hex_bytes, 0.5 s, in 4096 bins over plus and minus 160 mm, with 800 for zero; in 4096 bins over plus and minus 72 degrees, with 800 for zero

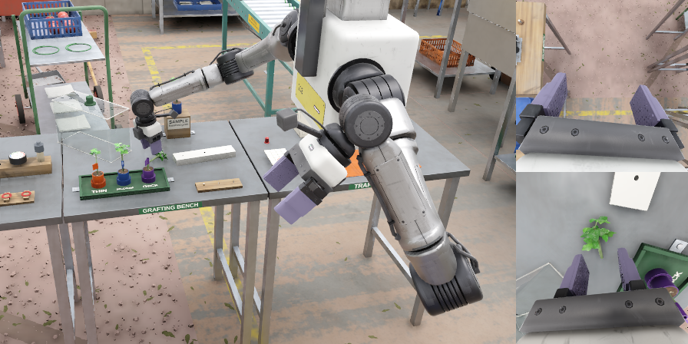R -313 956 1757, 13 98 12, 67 0 -74, 45. L 64 493 767, -68 71 -16, -15 7 99, 94. Camera 1020, 3 51 86, 100 -5 0

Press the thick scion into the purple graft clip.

7537B09687FF5F8823D1A800800800800800800000
